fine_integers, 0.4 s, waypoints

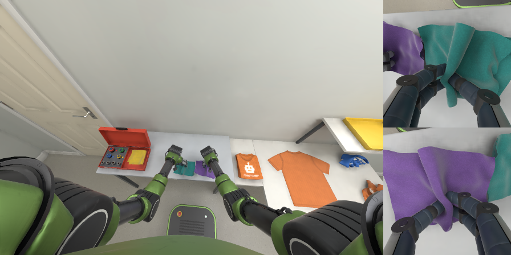R 465 -82 40, 1 24 -97, 8 97 24, 0, tips 0 -9 147, 12 6 147, -12 6 148. L 456 92 52, -1 -49 -87, 2 87 -49, 0, tips 0 7 147, 12 -6 148, -12 -5 148. Base. Camera 107 6 1036, 59 5 -81, 8 -100 0
46520,-8204,3973,1307,31136,3746,0,0,-898,14655,1152,624,14749,-1151,625,14750,45611,9227,5215,-409,-30382,7938,0,0,675,14686,1152,-563,14770,-1151,-469,14828,0,0,0

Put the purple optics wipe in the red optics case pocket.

47525,-2626,14761,-145,30026,9492,0,0,1185,13595,1151,-894,14025,-1152,-918,14007,45388,4947,14900,235,-29959,9527,53,0,-1463,13524,1151,1091,13922,-1151,1360,13951,2,2,-1
